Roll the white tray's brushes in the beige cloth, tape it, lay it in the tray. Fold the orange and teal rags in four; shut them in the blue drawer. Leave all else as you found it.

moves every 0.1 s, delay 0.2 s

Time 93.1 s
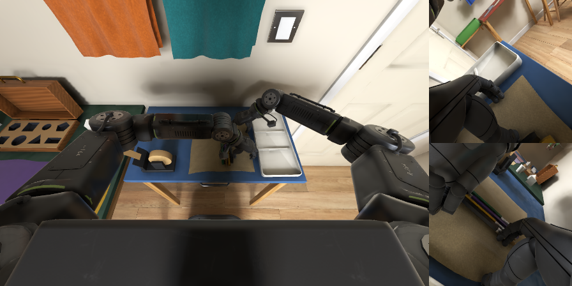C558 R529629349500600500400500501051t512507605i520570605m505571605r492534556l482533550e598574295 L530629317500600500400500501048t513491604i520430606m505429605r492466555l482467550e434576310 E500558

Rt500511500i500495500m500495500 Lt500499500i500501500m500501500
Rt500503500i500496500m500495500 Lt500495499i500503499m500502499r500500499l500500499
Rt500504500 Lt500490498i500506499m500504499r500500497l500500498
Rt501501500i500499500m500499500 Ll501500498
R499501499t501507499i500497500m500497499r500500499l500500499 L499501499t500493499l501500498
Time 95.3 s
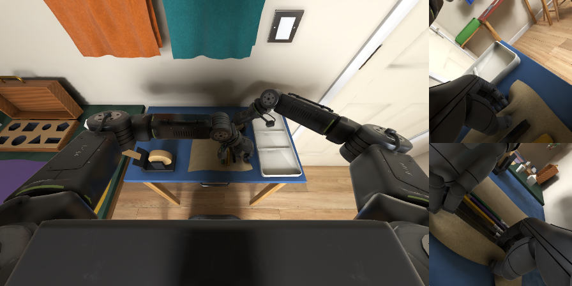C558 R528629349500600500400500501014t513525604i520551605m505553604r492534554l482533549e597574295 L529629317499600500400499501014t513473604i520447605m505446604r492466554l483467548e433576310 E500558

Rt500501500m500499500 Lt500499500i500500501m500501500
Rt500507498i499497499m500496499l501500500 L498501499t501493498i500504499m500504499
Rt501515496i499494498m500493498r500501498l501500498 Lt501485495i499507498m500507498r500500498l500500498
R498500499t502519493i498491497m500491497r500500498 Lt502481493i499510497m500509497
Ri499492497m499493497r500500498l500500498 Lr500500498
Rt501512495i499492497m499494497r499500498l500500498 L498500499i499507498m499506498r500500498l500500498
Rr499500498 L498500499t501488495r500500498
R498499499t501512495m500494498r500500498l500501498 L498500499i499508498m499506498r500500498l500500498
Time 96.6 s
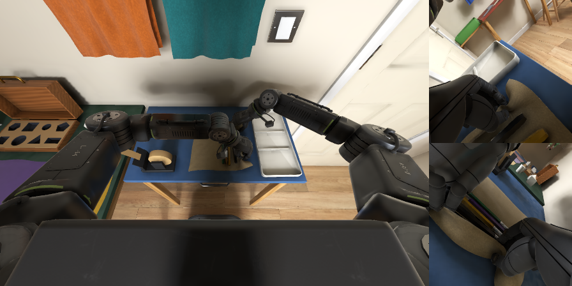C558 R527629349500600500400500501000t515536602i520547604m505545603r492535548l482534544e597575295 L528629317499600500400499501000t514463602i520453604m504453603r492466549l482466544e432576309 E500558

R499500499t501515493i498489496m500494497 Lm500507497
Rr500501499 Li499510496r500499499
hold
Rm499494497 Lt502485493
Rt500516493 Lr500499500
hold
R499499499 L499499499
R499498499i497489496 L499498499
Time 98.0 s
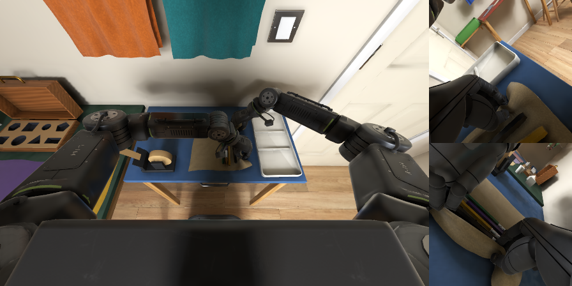C558 R526627349500600500400500501000t515535603i521546605m505543603r492536547l482535543e597574295 L527627317499600500400499501000t514463602i520453605m505454604r492464547l482465543e431574310 E500558

R498493499t501518492m500493496 L498494499e499494502
R498494499 L498494499
R498495499i496487495e499495503 L498495499
hold
L499498499
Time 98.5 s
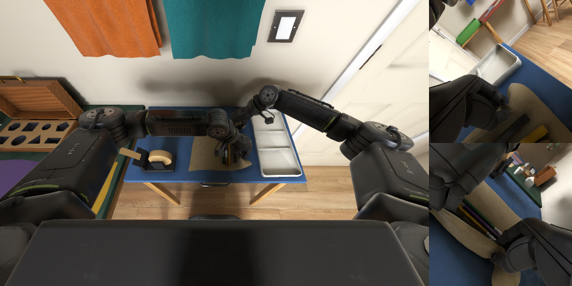C558 R525624349500600500400500501000t515536603i521547606m505543604r492536547l482535543e597573296 L526624317499600500400499501000t514463602i520453605m505454604r492464547l482465543e430572310 E500558

hold
Rm500492496
hold
Ri498486494m499492496
hold
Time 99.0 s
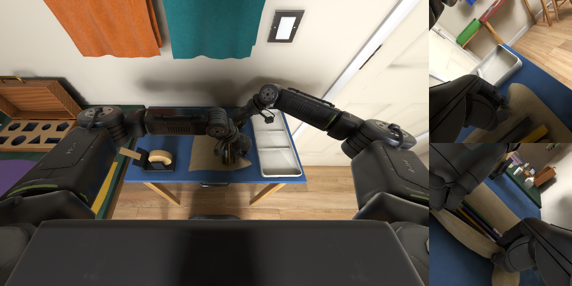C558 R525624349500600500400500501000t515536603i519547606m506543604r492536547l482535543e597572296 L526624317499600500400499501000t514463602i520453605m505454604r492464547l482465543e430572310 E500558

hold
hold
hold
hold
R499497499 L499498499
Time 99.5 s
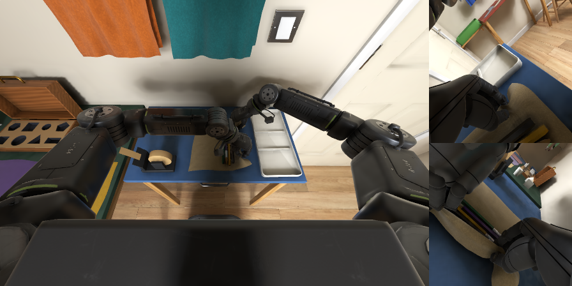C558 R525624349500600500400500501000t515536603i522546606m505543604r492536547l482535543e597572296 L526624317499600500400499501000t514463602i520453605m505454604r492464547l482465543e430572310 E500558

R498496499500500499500 L498496499
R497493499500500498500 L497494499500500499500
R496492499500500497500 L496492499
R495490499500500497500 L495491499500500498500
R494490499500500497500 L494490499
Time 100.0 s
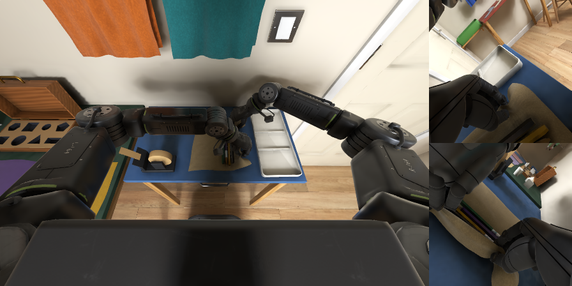C558 R525622349502600500400502501000t515536603i522546606m505543604r492536547l482535543e597571297 L525622317500600500400500501000t514463602i520453605m505454604r492464547l482465543e429571310 E500558

R493490499500500497500 L494490499500500498500
R493490499500500496500 L493491499500500498500
R492491499500500496500 L493491499500500498500
R492492499500500496500 L492492499500500498500
R491492499500500496500 L491492499500500498500
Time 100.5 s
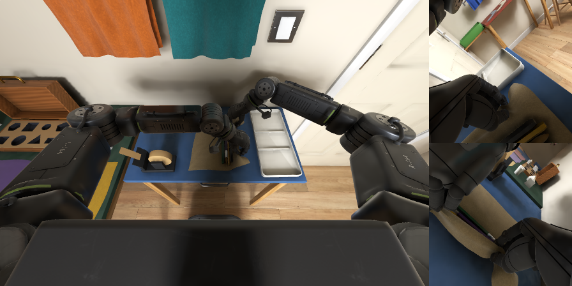C558 R523619349507600500400507501000t515536603i522546606m505542604r492536547l482535543e595568299 L523619317503600500400503501000t514463602i520453605m505454604r492464547l482465543e425570310 E500558

R490492499500500495500 L491493499500500498500
R490493499500500495500 L490493499500500498500
R490493499500500495500 L490494499500500498500
R491495499500500496500 L491495499500500498500
R492496499500500497500 L492496499500500498500
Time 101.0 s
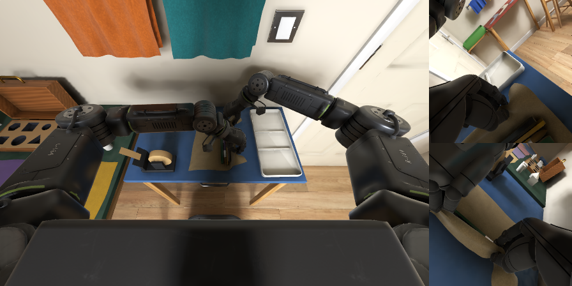C558 R518616349514599500401514501000t515536603i522546606m505542604r492536547l482535543e591566303 L519615317506600500400506501000t514463602i520453605m505454604r492464547l482465543e420569308 E500558

R494497499501500498500 L495497499
R496497499501500498500 L496498499500500499500
R498498499
hold
hold
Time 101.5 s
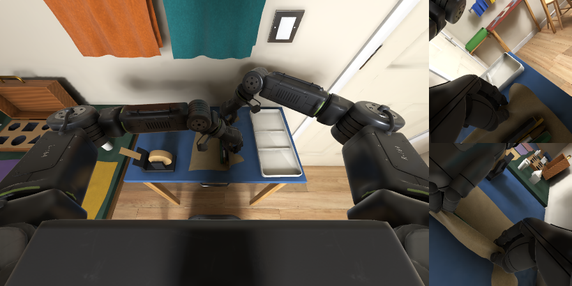C558 R517614349517598500402517501000t515536603i522546606m505542604r492536547l482535543e589565304 L517615317508600500400508501000t514463602i520453605m505454604r492464547l482465543e418569307 E500558

hold
hold
hold
hold
hold
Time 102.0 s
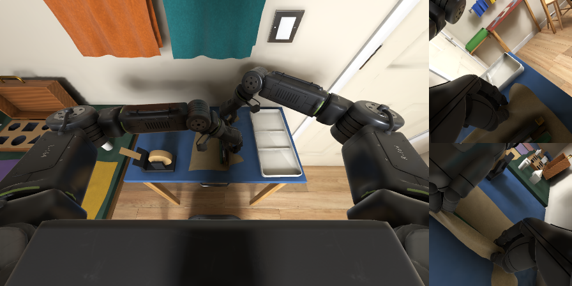C558 R516615349517598500402517501000t515536603i522546606m505542604r492536547l482535543e589565304 L517615317508600500400508501000t514463602i520453605m505454604r492464547l482465543e417569307 E500558

hold
hold
hold
hold
R497500499500500499500 L499500499501500499500
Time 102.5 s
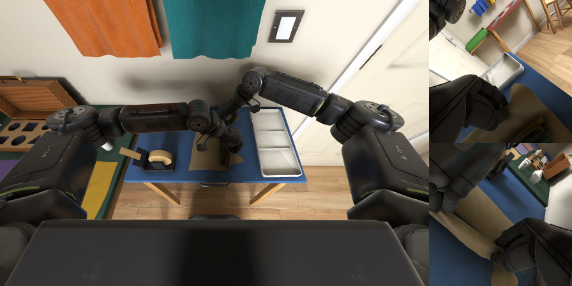C558 R517615349517598500402517501000t515536603i522546606m505542604r492536547l482535543e589565304 L517615317508600500400508501000t514463602i520453605m505454604r492464547l482465543e417569307 E500558

R495500499500500497500 L496500499501500498500
R492500499500500494500 L493500499500500496500
R490500499500500492500 L490500499500500495500
R488500499500500491500e481490511 L488500499500500494500
R487501499500500490500e479486512 L487501499500500494500
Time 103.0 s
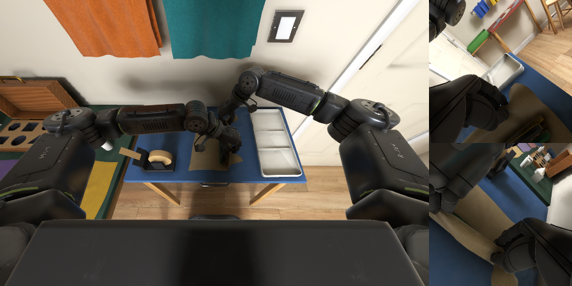C558 R515615349523597500403523501000t515536603i522545606m505542604r492536547l482535543e585564306 L515615317511599500401511501000t514463602i520453605m505454604r492464547l482465543e414570305 E500558

R487501499500500490500e477486512 L487502499500500494500
R487502499500500490500e476487511 L487503499500500495500
R487503499500500490500i495488495e475488510 L488503499500500494500
R488504499500500489500e474489509 L488504499500500494500
R489505499500500489500e472489509 L488505499500500494500
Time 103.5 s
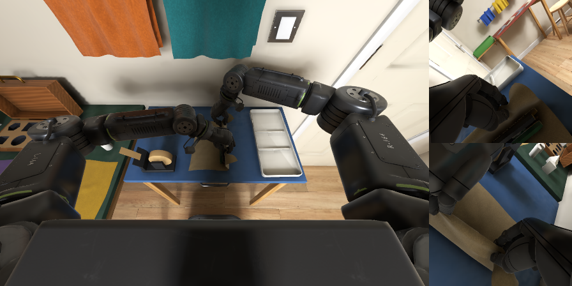C558 R510616349537593499407537501000t515536603i522546606m505542604r492536547l482535543e576558311 L510616317520598500402520501000t514463602i520453605m505454604r492464547l482465543e407572300 E500558

R489506499501500490500e474491507 L489507499500500495500
R489508499501500491500e474493506 L490508499500500495500
R490508499501500491500e474493505 L491509499500500495500
R491509499500500492500e475494504 L491509499500500496500
R492509499500500492500e475496503 L492510499500500497500
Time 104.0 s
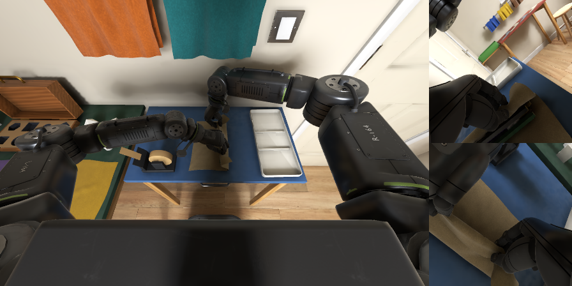C558 R505619349551586500414551501000t514536603i520546606m505542604r492536547l482535543e565554314 L506619318528596500404528501000t514463602i520453605m505454604r492464547l482465543e402575295 E500558

R493510499500500493500e477496502 L493510499500500497500
R494511499500500494500e477497502 L494510498500500497500
R496510499501500495500e483500501 L495510499
R497508499501500496500e485501501 L496508499500500499500
R498506499e488500501 L498506499
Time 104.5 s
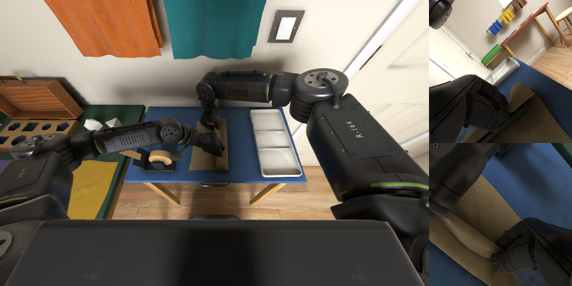C558 R503623350560580499420560501000t514536603i520546606m505542604r492536547l482535543e556552315 L502623317533595500405533501000t514463602i520453605m505454604r492464547l482465543e399577291 E500558

R499504499500500499500 L500504499
R500502499
hold
hold
hold
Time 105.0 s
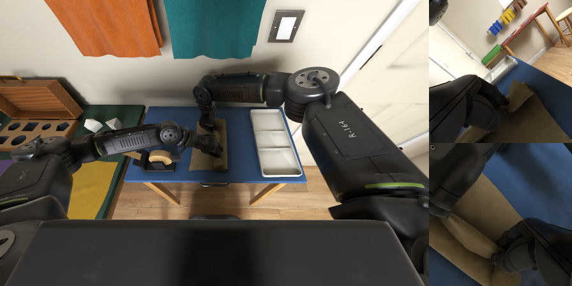C558 R502625350561579499421561501000t514536603i520546606m505542604r492536547l482535543e553552315 L502625318533594500406533501000t514463602i520453605m505454604r492464547l482465543e399578291 E500558

hold
R502500499
hold
hold
hold
R501499499
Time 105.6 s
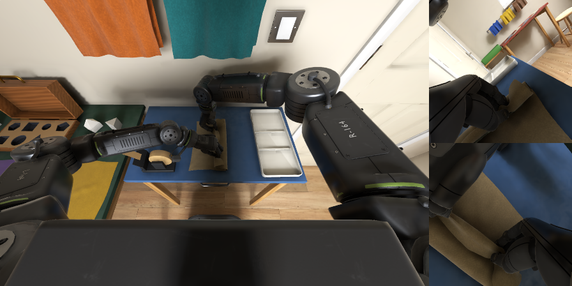C558 R502625350561579499421561501000t514536603i520546606m505542604r492536547l482535543e554552315 L502625318533594500406533501000t514463602i520453605m505454604r492464547l482465543e399578291 E500558

hold
hold
R501499499500500501500t500514494i498490496m500496498r500500501
R500498499500500503500t499496500i500506500m501511501l500500501
R499497499500500506500t498474502i500520501m501526502r500498505l500499504
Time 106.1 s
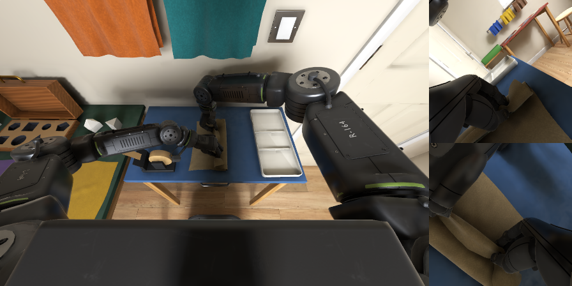C558 R502625350561579499421561501000t515536603i520546606m505542604r492536547l482535543e554552315 L502625318533594500406533501000t514463602i520453605m505454604r492464547l482465543e399578291 E500558

R499496499500500508500t498466502i501528500m500530502r500498508l501498504
R499495499500500509500t499470500i499525499m500525500l500499503
R499495499500500510500t500485499i499514498l500500502
R498494499500500510500l500500501 L501499499
R499493499500500510500l500500501
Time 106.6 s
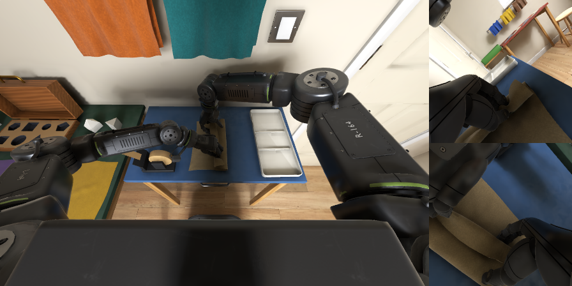C558 R501624350552585499415552501059t513503605i520575606m506575605r492534555l482534547e559552315 L502625318533594500406533501000t514463602i520453605m505454604r492464547l482465543e399578291 E500558

R499492499500500510500l501499503
R500492499500500511500
R501492498500500511500l500500501
R501491498500500511500
R502490498500500510500
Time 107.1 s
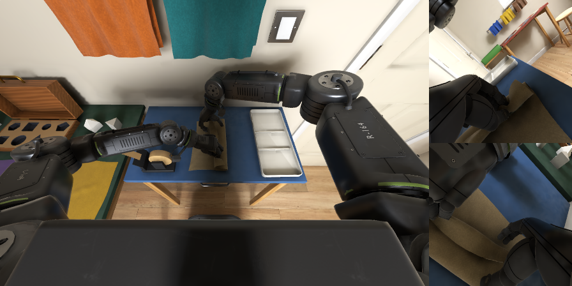C558 R500621350538592500408538501062t513502604i520577605m506577605r492534555l482533550e566553314 L502625318533594500406533501000t514463602i520453605m505454604r492464547l482465543e399578291 E500558

R502489499500500510500
R503489499500500510500l501500501
R503488498500500511500
R504487498500500511500
R503487497500500510500
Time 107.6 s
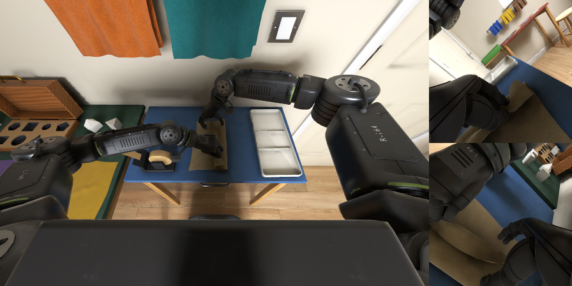C558 R500617349524597500403524501062t513502604i520577605m506577605r492534555l482533550e574554312 L502625318533594500406533501000t514463602i520453605m505454604r492464547l482465543e399578291 E500558

R503488498500500509500
R503489498500500508500e512499496
R503492499500500506500e509498497
R502494499500500504500e507499497
hold
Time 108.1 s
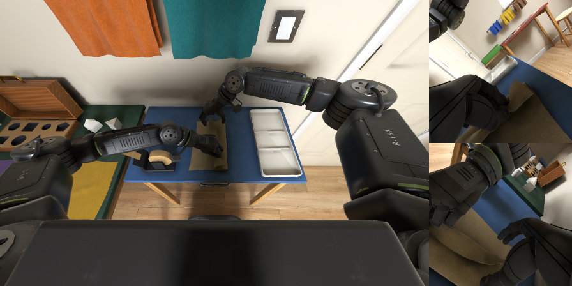C558 R501612349510599500401510501062t513502604i520577605m506577605r492534555l483533550e580554310 L502625318533594500406533501000t514463602i520453605m505454604r492464547l482465543e399578291 E500558

hold
hold
R500499499
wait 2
R500499498
hold
R500499499
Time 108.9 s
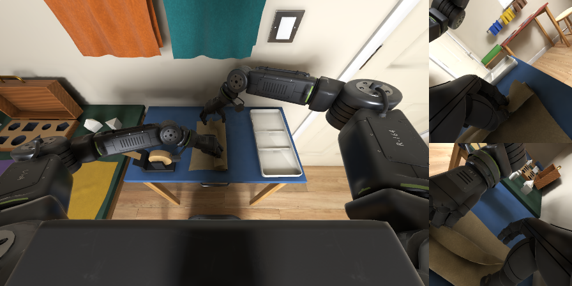C558 R501612349509600500400509501062t513502604i520577605m506577605r492534555l483533550e581555310 L502625318533594500406533501000t514463602i520453605m505454604r492464547l482465543e399578291 E500558

hold
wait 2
L500499499t501489495i498507498m500504498
L500498499500500502500t499506501i499494501m500492501r500500502l501501503
L499496499500500504500t499525503i500479501m500478502r500503505l501503504
L499495499500500506500t499531503i500477501m500475502r500502504l500501504
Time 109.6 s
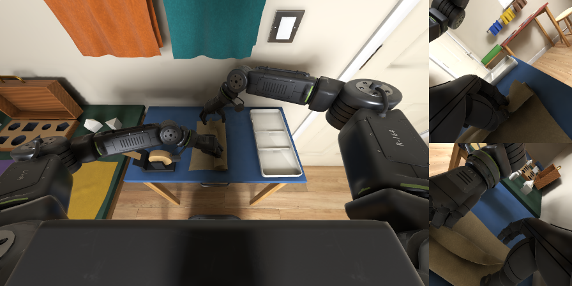C558 R501611349509600500400509501062t513502604i520577605m506577605r492534555l483533550e581555310 L502625318532595500405533501000t514463602i520452605m505453604r492464548l482465543e399578291 E500558

L498494498500500507500t499527501i500480499m500481500l500501502
L499493498500500507500t500514499i500490499r500500502l500500501
L499492498500500507500t500505499l500500501
L499491498500500508500m500499500l500500501e504487510
L498489499501500508500r500500502l500500501
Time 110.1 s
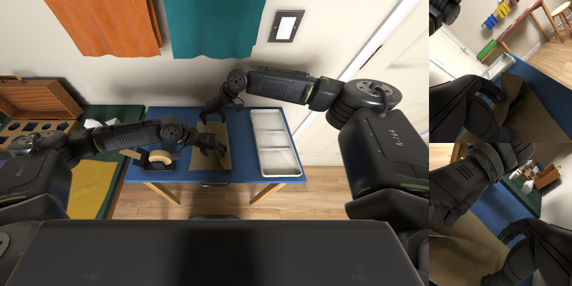C558 R501611349509600500400509501062t513502604i520577605m506577605r492534555l483533550e581555310 L501622317522597499403522501054t513494604i520427605m505427605r492466553l482467548e400574293 E500558

L497487499501500508500l500500501
L496485499500500508500r500500502l500500501
L495483499500500507500l501500501
L493482499500500507500l501500501
L492482499500500506500
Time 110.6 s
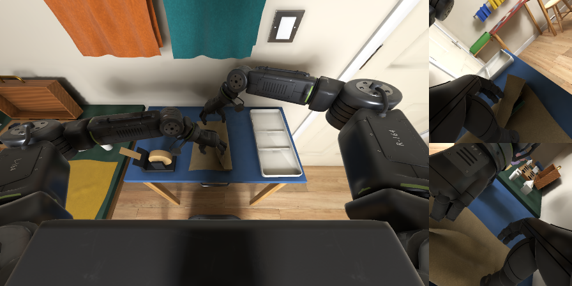C558 R501611349509600500400509501062t513502604i520577605m506577605r492534555l483533550e581555310 L499617317512599500401512501055t513495604i520427605m505427605r492466555l482467549e401568297 E500558

L491482499500500505500
L489483499500500504500
L487484499500500504500
L486485499500500503500
L485487500500500503500
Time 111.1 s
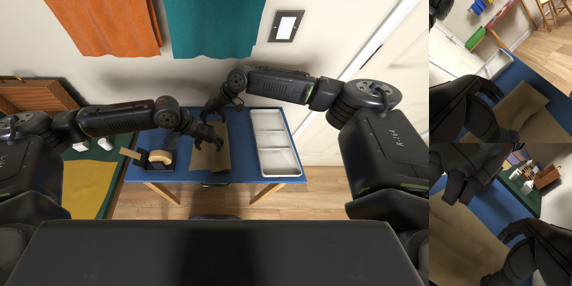C558 R501611349509600500400509501062t513502604i520577605m506577605r492534555l483533550e581555310 L494610317504600500400504501055t513495604i520427605m505427605r492466555l482467550e399563297 E500558

L484488500
L483489500500500502500
L483490500500500502500
L482491500
L482492501
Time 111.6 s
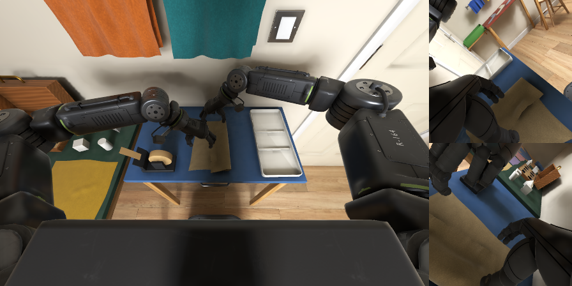C558 R501611349509600500400509501062t513502604i520577605m506577605r492534555l483533550e581555310 L487605318501600500400501501055t513495604i520427605m505427605r492466555l482467550e394559294 E500558

L482493501500500501500
L481493501
L481493501500500501500
L482494500
L483495500e493494491
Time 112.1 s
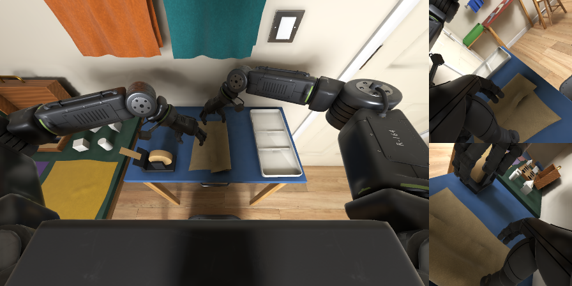C558 R501611349509600500400509501062t513502604i520577605m506577605r492534555l483533550e581555310 L479602319500600500400500501055t513495604i520427605m505427605r492466555l482467550e389557288 E500558

L486497500e493494492
L490497500
L493498500
hold
hold
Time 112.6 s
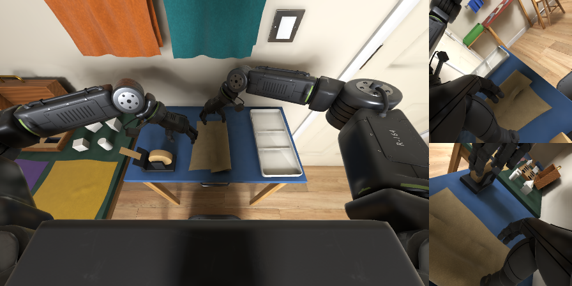C558 R501611349509600500400509501062t513502604i520577605m506577605r492534555l483533550e581555310 L473600319500600500400500501055t513495604i520427605m505427605r492466555l482467550e386555285 E500558

hold
hold
R502500497500501501500t500495500i500505500m500505500 L502501501t500493500i500506500m500505500
R505501494500501502500t500489499i500511500m500511500 L502502504500500499500t500487500i500512500m500511500
R508502492500501503500t500488498i500511499m500512500 L503504507500500498500t500487500i500513500m500512500
R510502490500501504500t500492499i500507499 L504506510500500496500t500489500i500512500m500512500
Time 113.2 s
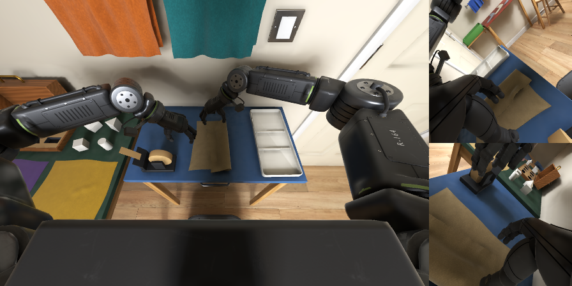C558 R502611348508600500400508502077t513495604i520585605m506584605r492534555l483533550e582555310 L473600320500600500400500501039t513487604i520435605m505434605r492466555l482467550e386555285 E500558

R511503489500502505500 L505508511500500496500t500491500i500512500m500512500
R511504488500502505500 L505509513500500496500t500491500i500505500m500510500
R510505488500502504500 L506510512500500497500t500495500i500505500m500505500
R509505488500501503500 L506511511500500497500i500503500m500503500
R507505489 L506512510t500499500i500501500m501500500
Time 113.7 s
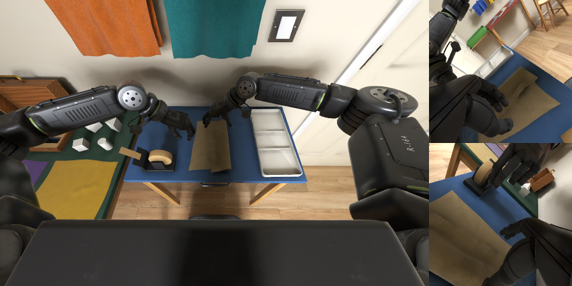C558 R506613344501600500400501505080t513489603i520589604m506590605r492534555l483533550e589557306 L475604326506600499400506501014t513474604i520447605m505448605r492466555l482467550e388558287 E500558

R506506489500500501500 L506513509t501490497i499505498m500506498r500500499
R505506490 L506514508t500499500i500501500m500501500r500500501
R504506491 L506515507t500493498i499504499m500503499r500501500
R503506491 L507515506t501485495i499508498m499507497r500500498l500500498
R503506492 L507515505t500502501i500499501m500498501r499500500l500500501
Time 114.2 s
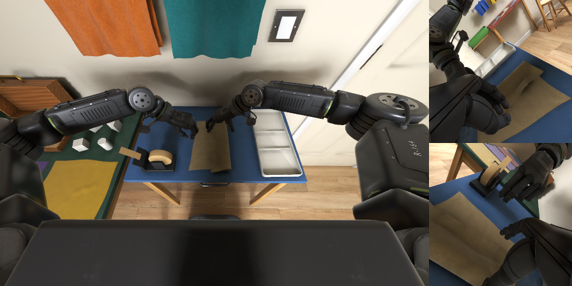C558 R508616340500600500400500505080t513489603i520589604m506590605r492534555l483533550e593558303 L477610329507600499400507501006t513470603i520450605m505451605r492466556l482467550e391562290 E500558

R503507493 L506515505r500500501l500500501
R502507493 L505515505t499509503
R501508494 L504516503i500498500
R501509495 L504517502
R501509496 L503517502t500501500
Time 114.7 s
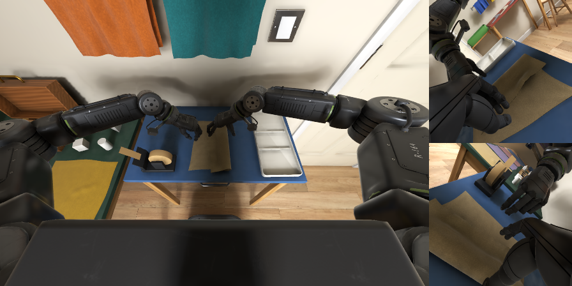C558 R508619337500600500400500505080t513489603i520589604m506590605r492534555l483533550e595560302 L480617332507600499400507501009t513471604i520450606m505450605r492466556l482467550e394565292 E500558

R501509497e499502500 L502517502
R500509498 L501515501
R500508498 L501513500
R500506498 L501509500
R500504499 L501506499
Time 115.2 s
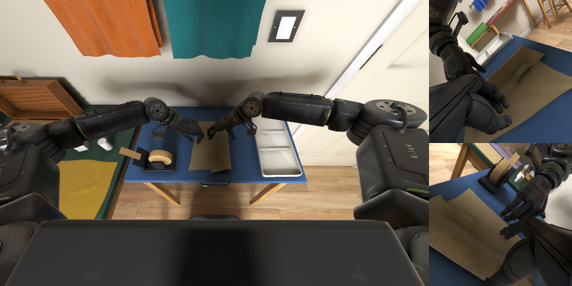C558 R509624336500600500400500505080t513489603i520589604m506590605r492534555l483533550e594561302 L481625333507600500400507501010t513472604i520449605m505449605r492466556l482467550e396569292 E500558

hold
L500501499
hold
hold
hold
hold
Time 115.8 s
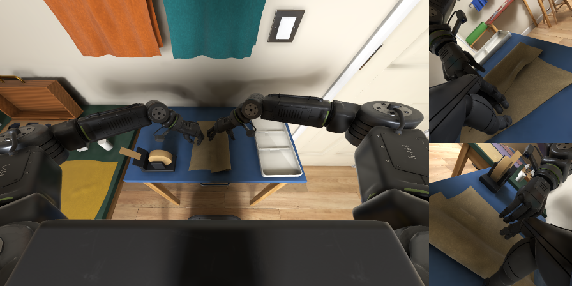C558 R509624336500600500400500505080t513489603i520589604m506590605r492534555l483533550e594562302 L481626333507600500400507501010t513472604i520449605m505449605r492466556l482467550e396570292 E500558

hold
hold
L500499500
hold
hold
L500499499
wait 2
R500500499 L500500499
R500502499 L500502499
R500504499 L500503499
R500505499 L500504499
R500506499 L500504499
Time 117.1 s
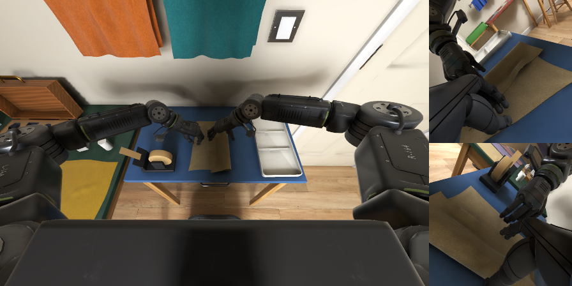C558 R509625336500600500400500505080t513489603i520589604m506590605r492534555l483533550e594562302 L480626333507600500400507501010t513472604i520449605m505449605r492466556l482467550e396570292 E500558

R501506499 L500505499
R501506499 L500505499e502500502
R501505499 L501504499
R500504499 L501502499
L501501499
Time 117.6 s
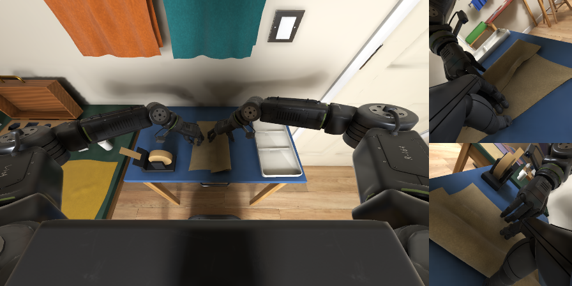C558 R509628336500600500400500505080t513489603i520589604m506590605r492534555l483533550e594564302 L480629333507600500400507501010t513472604i520449605m505449605r492466556l482467550e397570292 E500558

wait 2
R501500499
R502500499
R504500499
R505499499
R506499499
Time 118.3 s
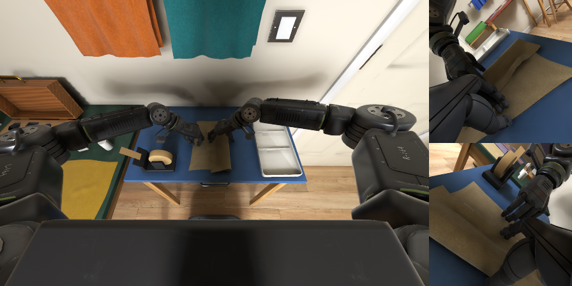C558 R509629336500600500400500505080t513489603i520589604m506590605r492534555l483533550e594564302 L480629333507600500400507501010t513472604i520449605m505449605r492466556l482467550e397570293 E500558

R506499499
R506499499
R506500499
R507500499
R507500499
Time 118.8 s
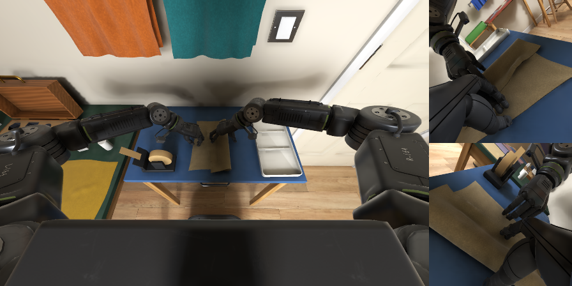C558 R511629336500600500400500505080t513489603i520589604m506590605r492534555l483533550e596564300 L480629333507600500400507501010t513472604i520449605m505449605r492466556l482467550e397570293 E500558

R507499500
R506499500
R506499499 Lt500499501
R506500499
R506500499
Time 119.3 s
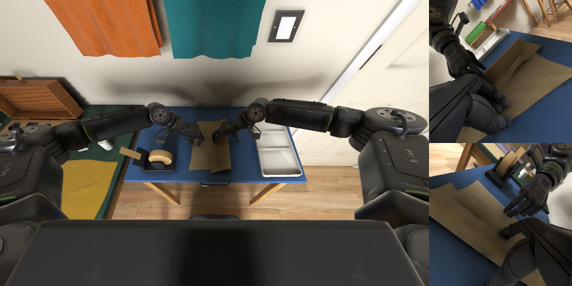C558 R514629336500600500400500505080t513489603i520589604m506590605r492534555l483533550e597564299 L480629333507600500400507501010t513472604i520449605m505449605r492466556l482467550e397570293 E500558

R506500499
R506499499 L500502499
R505499499 Lt500500499
hold
R502500500
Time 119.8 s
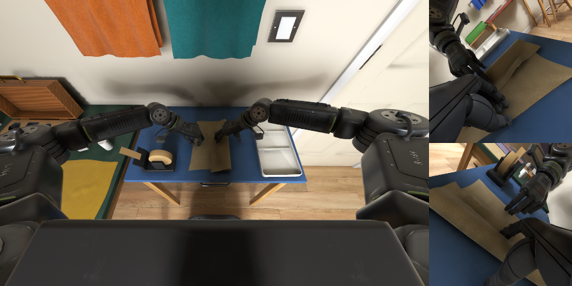C558 R517629336500600500400500505080t513489603i520589604m506590605r492534555l483533550e599564298 L480629333507600500400507501009t512471605i520449605m505449605r492466556l482467550e397570293 E500558

Lt501500500
hold
R501499499
Rm499499501 Lt501501500
hold
hold
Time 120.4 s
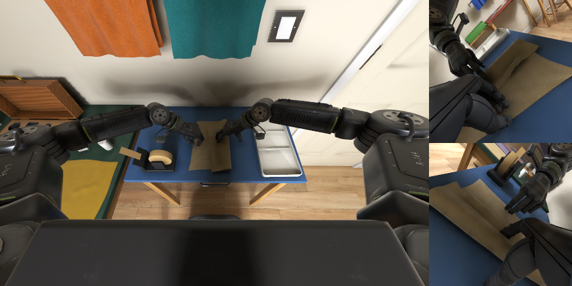C558 R517629336500600500400500505080t513489603i520589604m506590605r492534555l483533550e600564298 L480629333507600500400507501009t513472604i520449605m505449605r492466556l482467550e397570293 E500558

R499500499t500503501i500497501m500496500
R498500499t500505501i500495501m500494500
R497500499
R497499499t500505501i500494501m500495500
R497499499t500506500i500494500m500495500
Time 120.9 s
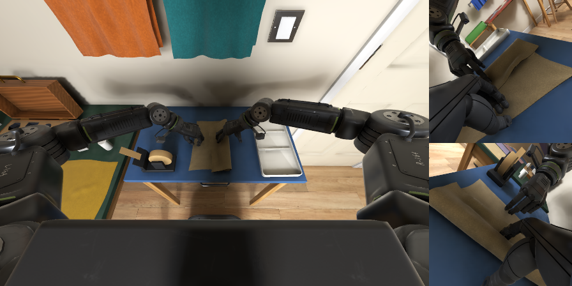C558 R517629336500600500400500505080t513493604i520586605m505587605r492534555l483533550e599564298 L480629333507600500400507501010t513472604i520449605m505449605r492466556l482467550e397570293 E500558

R496499499m500495500
R496500499t500504500i500496500m500495500
R496500500t500504500i500495500m500495500 Lt500501501
R497499500t500505500i500494500m500495500
R497499499t500505500m500495500
